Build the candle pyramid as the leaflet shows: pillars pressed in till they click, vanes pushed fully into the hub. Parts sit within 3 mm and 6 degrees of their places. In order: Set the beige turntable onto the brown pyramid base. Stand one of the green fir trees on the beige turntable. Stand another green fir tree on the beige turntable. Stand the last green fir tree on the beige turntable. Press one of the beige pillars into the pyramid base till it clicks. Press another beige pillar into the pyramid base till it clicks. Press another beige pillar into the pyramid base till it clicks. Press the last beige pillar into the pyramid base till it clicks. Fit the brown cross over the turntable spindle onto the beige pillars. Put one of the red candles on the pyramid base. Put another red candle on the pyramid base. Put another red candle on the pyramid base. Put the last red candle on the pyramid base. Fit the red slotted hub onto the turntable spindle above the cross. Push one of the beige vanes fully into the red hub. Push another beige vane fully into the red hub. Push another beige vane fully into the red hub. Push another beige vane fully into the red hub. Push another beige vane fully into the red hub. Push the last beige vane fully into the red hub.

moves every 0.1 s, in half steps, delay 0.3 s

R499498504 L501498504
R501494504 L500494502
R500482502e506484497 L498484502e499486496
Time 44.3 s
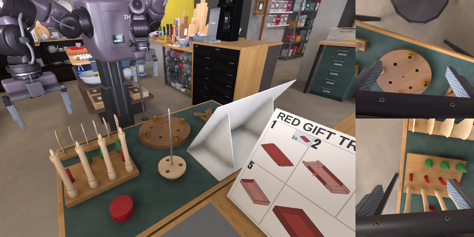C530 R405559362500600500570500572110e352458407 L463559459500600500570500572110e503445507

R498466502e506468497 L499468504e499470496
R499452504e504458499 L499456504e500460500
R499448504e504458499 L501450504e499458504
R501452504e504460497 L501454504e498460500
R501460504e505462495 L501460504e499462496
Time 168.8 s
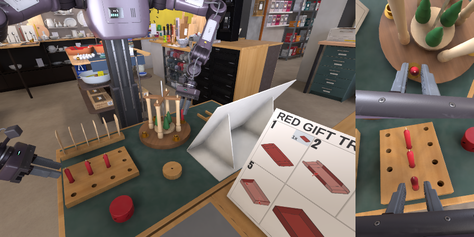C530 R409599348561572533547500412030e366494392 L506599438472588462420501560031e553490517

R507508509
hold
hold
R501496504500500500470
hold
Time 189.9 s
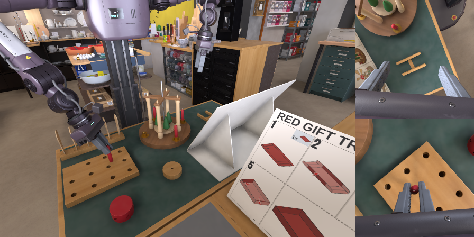C530 R442596373544590499497500400013e359482392 L526549459483599499495500600084e555463529

R548482590500496500500
R548480590500494500500
R543482584
R538488573500496500500
R525504547
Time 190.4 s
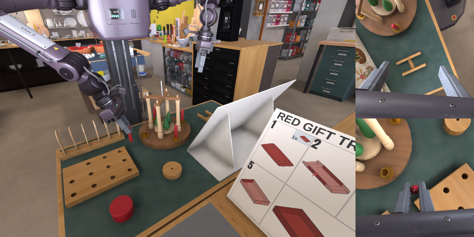C530 R455592395544590500502500400013e364483390 L527549459483599499495500600084e555463529

R509518521
R501514506
hold
hold
hold
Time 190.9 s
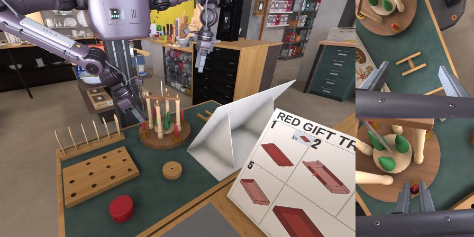C530 R464592411543590502505500400013e373487388 L527550459483599499495500600084e555463529

hold
R498502500
R498506500
R498510502
R498510502
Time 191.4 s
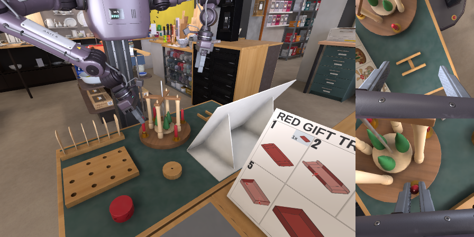C530 R464592411544590502505500400013e373487388 L527549459483599499495500600084e555463529

R498510502
R498510500
R498510500
R498510500e510500498
R498510500
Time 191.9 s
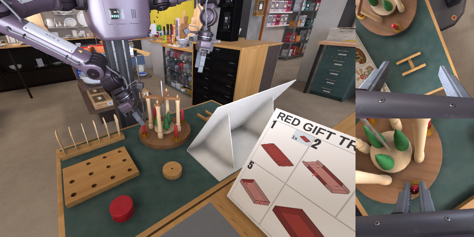C530 R464595411544590502505500400013e374489389 L527549459483599499495500600084e555463529

R498508500
R498510502
R498508502
hold
hold
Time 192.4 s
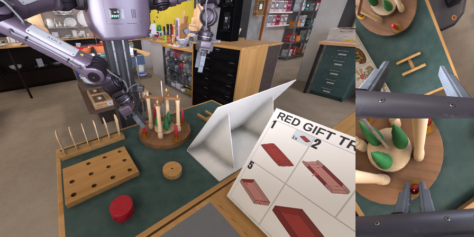C530 R464598411544590502505500400013e376490389 L527550459483599499495500600084e555463529

R498500500500500498518
hold
hold
hold
hold
hold
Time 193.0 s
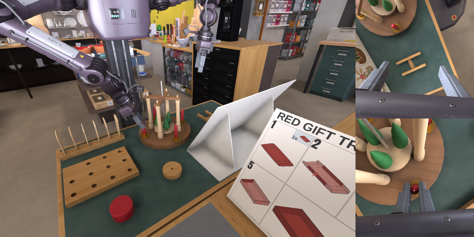C530 R464598411544590502505500400013e375490389 L527549459483599499495500600084e555463529

R496494503
R490478502
R480464491500502500540
R470464460500510498540
R465472429500518498540
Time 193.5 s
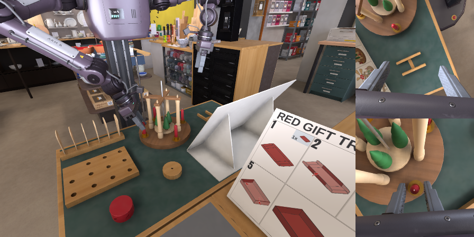C530 R463598411544590502505500400031e374489389 L527550459483599499495500600084e555463529

R469486408499526496531
R478498396497530494500
R488508395497532494500
R498512393497534494500
R502516394497534494500e521508495
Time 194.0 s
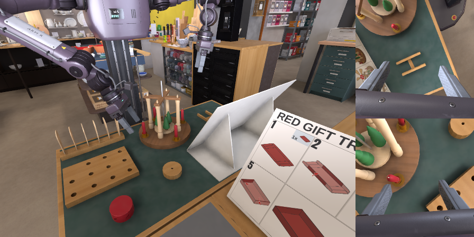C530 R456591394546589494489499401090e362484391 L527549459483599499495500600084e555463529

R504516394497534492500
R506516394497532492500
R504514396497530494500
R502508394497528494500
R500502395497526494500
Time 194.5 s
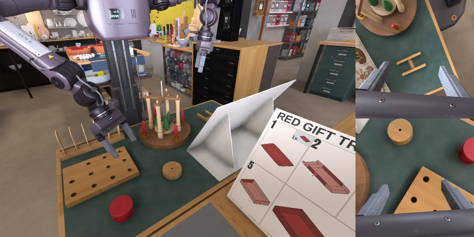C530 R455595363546585477457499410090e366487390 L527550459483599499495500600084e555463529

R499498401497524494500
R497496413497522494500
R500508445497514496500
R505518477
R505512493
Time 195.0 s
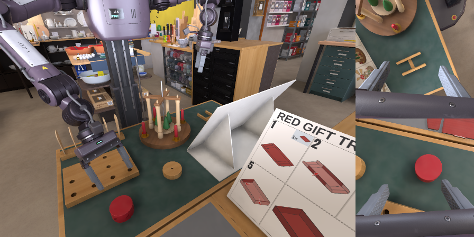C530 R456597334544582464436500423090e375492389 L527549459483599499495500600084e555463529

hold
hold
hold
R504512499
R509524495
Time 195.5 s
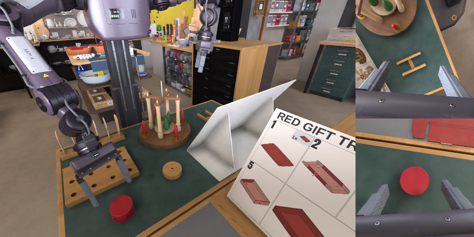C530 R457600328543582461433500426090e378495390 L527549459483599499495500600084e555463529

R513532492
R513536490
R511536492
R509532493
R507526493
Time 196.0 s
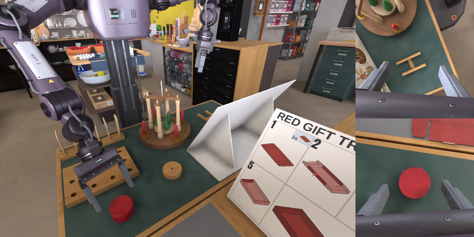C530 R458605327543582461433500426090e383499391 L527549459483599499495500600084e555463529

R505520495
R502510498
R500500500
hold
R496498503500500500460
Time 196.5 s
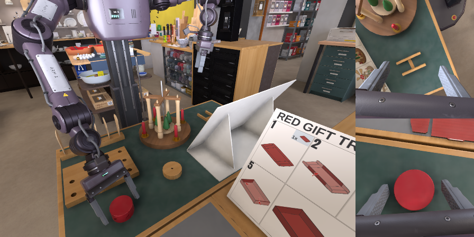C530 R461614324543582462433500426090e395507395 L527549459483599499495500600084e555463529

R496498503500500500460
R498498502500500500460
R498496502500500500460
R499496504500500500460
R498496502498502500490
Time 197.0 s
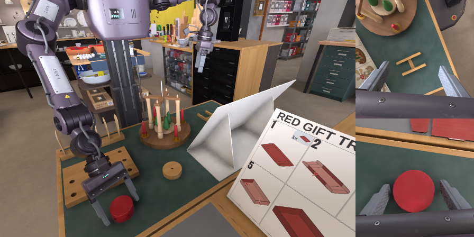C530 R462614324543582462433500426070e395507395 L527549459483599499495500600084e555463529

R496496503498500500490
R496498503500500500490
hold
hold
hold
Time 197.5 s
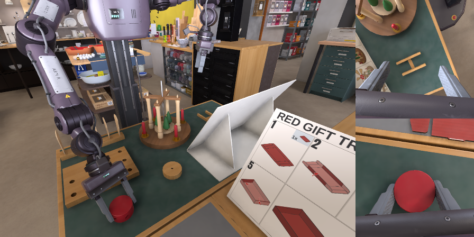C530 R461614324542582461433500426063e395507395 L527549459483599499495500600084e555463529

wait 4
R499496504
hold
hold
hold
R498478502
R499458506
R499446516502496502500
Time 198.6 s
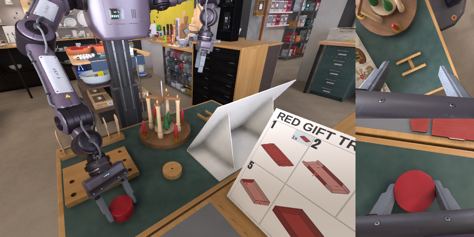C530 R462614324542582461433500426063e395507395 L527549459483599499495500600084e555463529

R499440535503492504500
R505436556503488504500e462446478
R512436575505486503500
R517438584505486503500
R519438586503486504500
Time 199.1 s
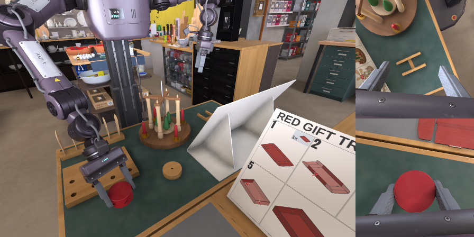C530 R462602329542583463436499423063e385498390 L527549459483599499495500600084e555463529

R521440586503486504500
R524440587502488502500
R524440587502488502500
R523440585500486502500
R523440585500488500500
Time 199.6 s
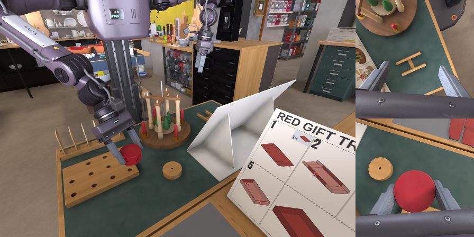C530 R468583355544585472447499415063e374484388 L527549459483599499495500600084e555463529

R523440585502488500500
R521440584502486500500
R521438586500486500500
R521440586500486498500e519474495
R522442588500484498500
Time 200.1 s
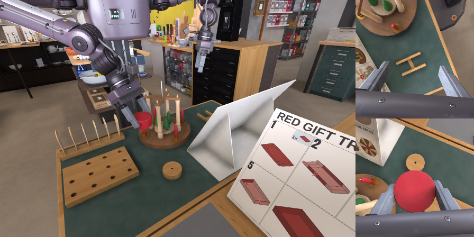C530 R474568376547586477457500410063e372479387 L527549459483599499495500600084e555463529

R520442590500484498500
R518444590500484498500
R518450592499482496500
R519456594499482494500
R518466590499482494500
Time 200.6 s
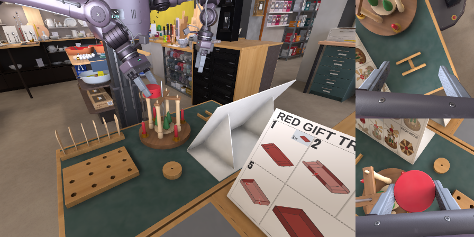C530 R481551402551584485472500404063e378471386 L527549459483599499495500600084e555463529

R515478583499484496500
R508498553499490496500
R502518524500494498500
R497516509
hold
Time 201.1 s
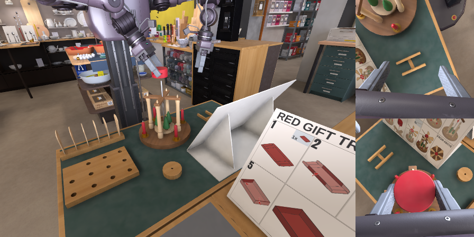C530 R487544424557582491486499401063e389470385 L527550459483599499495500600084e555463529

hold
hold
hold
R498502500
R498506498
R498508498
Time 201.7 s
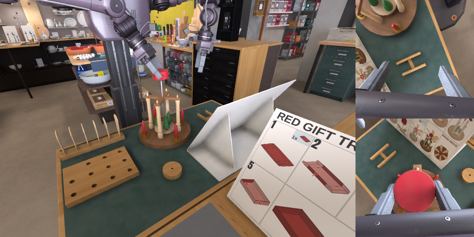C530 R487546425557582492488499401063e389471385 L527549459483599499495500600084e555463529

R498510498
R496510501
R496508501
R498508500e502498500
R498510500
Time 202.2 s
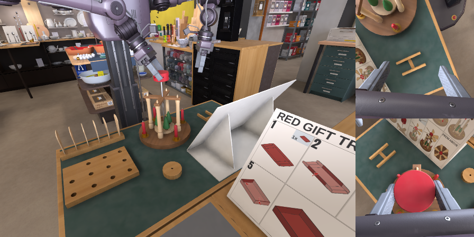C530 R487548425557582492488499401063e389473385 L527550459483599499495500600084e555463529

R498510502
R496510503
R496508501
R496510501
R496510501
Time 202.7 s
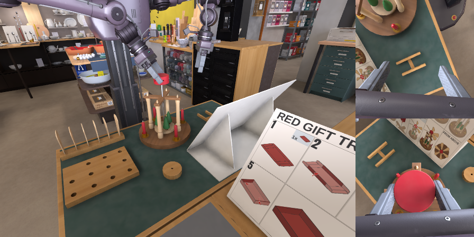C530 R487551425557582492487499401063e389474386 L527550459483599499495500600084e555463529

R498508500
hold
hold
R496500503500500500517
hold
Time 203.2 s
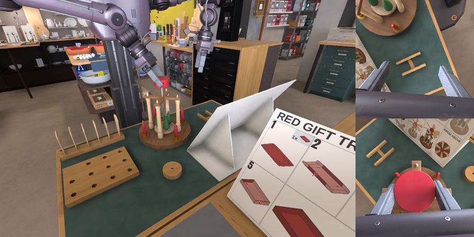C530 R487554424557582492487499401063e389475386 L527550459483599499495500600084e555463529

hold
hold
R496498501
R490484502
R482466503500500500460
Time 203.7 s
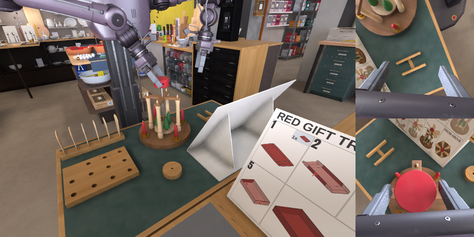C530 R487554425557582492487499401080e389475386 L527550459483599499495500600084e555463529

R464458504503504504460
R444460505503510508460 L496498501
R432482503506516513500 L484496490500504498500
R425508500511522519500 L468492477499506496500
R426526493513526520460 L447488460499508494500e500470435
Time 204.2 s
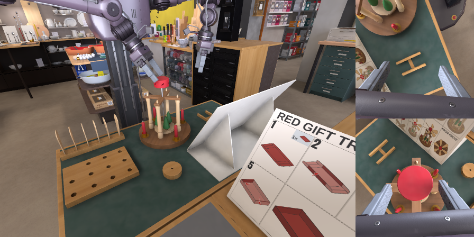C530 R481547425555583492485500401080e386472385 L527550459483599499495500600084e555463529

R429532489511526521472 L431484444499512492500e494462410
R435536486514526522500 L421482437498514490500e486468395
R441536483514526522500 L417482436499514492500e472466387
R447538482513526520500 L417482436499514492500e458456385
R451540483513526520500 L419480438498514490500e446462387
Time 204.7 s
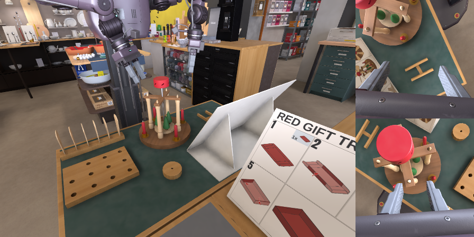C530 R461553424536593492461507408039e378470386 L512546447489599499504501600084e553456509

R453540485513524520500 L422482439498514490500
R456540489513524520500 L426482443499514492500
R458540490514526522500 L443486456499512494500
R461538494514526522500 L461490472499508496500
R461538498513524520500e504512501 L482496487
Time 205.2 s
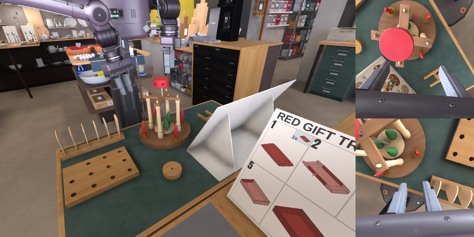C530 R447564419516599499438509422026e375474386 L490542429498600500518500598084e539447480

R460538500513524520500e504510501 L496498499
R458540501512524522500 L501498504498500500500
R456542501511522521500
R468540501506514513500
R486536500
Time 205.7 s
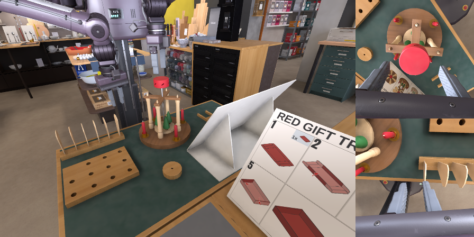C530 R435575417496599510420503440026e375478387 L484541425500600500521500598084e534446474

R498522500500500502500
R500506502
hold
hold
hold
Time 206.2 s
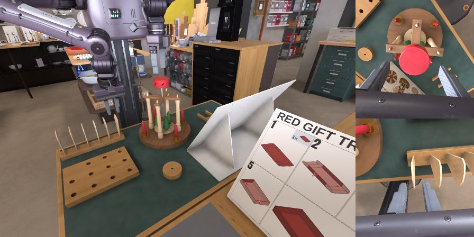C530 R431583417490598514416500445026e376481387 L484541425500600499522501598084e534446474

hold
hold
R502500502
L503498504
hold
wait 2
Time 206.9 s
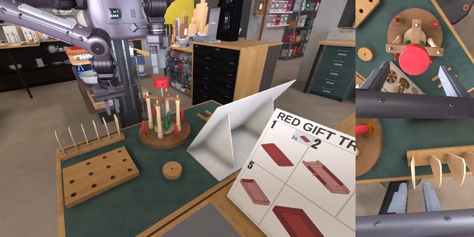C530 R431583417490599514416500445026e376482387 L484541425500600499521501598084e534446475

R500514502
R500530502
R500542502
R500550502
R500556502
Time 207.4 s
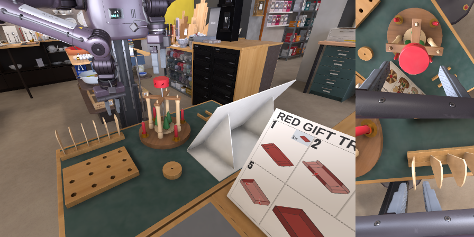C530 R431586417490598514416500445026e377483387 L485540425500600499521501598084e534446475

R500554502500502498500
R498542502
R498528502
R500514502
hold
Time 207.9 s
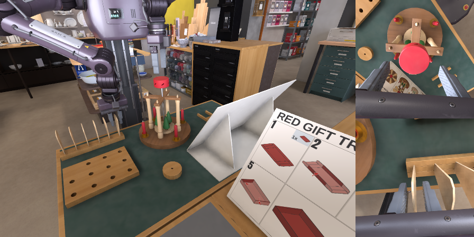C530 R431600417491598515416500446026e379491388 L485540425500600499521501598084e534446475

hold
R500498502500500500474
hold
hold
hold
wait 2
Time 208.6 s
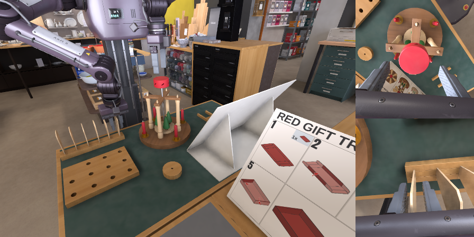C530 R431603417491598515416500446026e380492389 L485540425500600499521501598084e534446475

hold
hold
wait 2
R500480502
R502460502500500498500e493474493
R507452503500498490500
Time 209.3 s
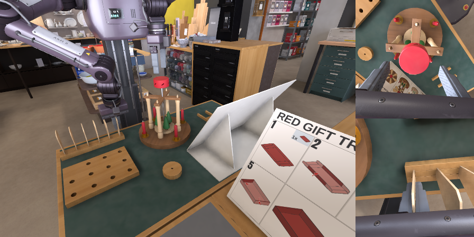C530 R431603417491598515416500446002e380492389 L485540425500600499521501598084e534446475

R515450504503496479500
R521454505507494467500
R527460504507492456500
R529462504507492452500
R529460504507492452500
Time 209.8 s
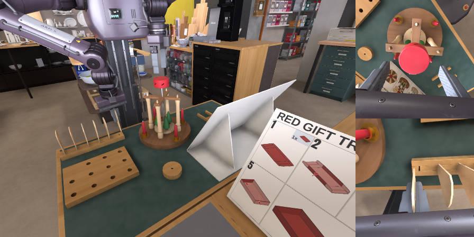C530 R434592417502599516418511444002e373486388 L485540425500600499521501598084e534446475

R531458503509492452500
R531458503509492452500
R531458505506492450500
R529456506506492450500
R527454504509492452500
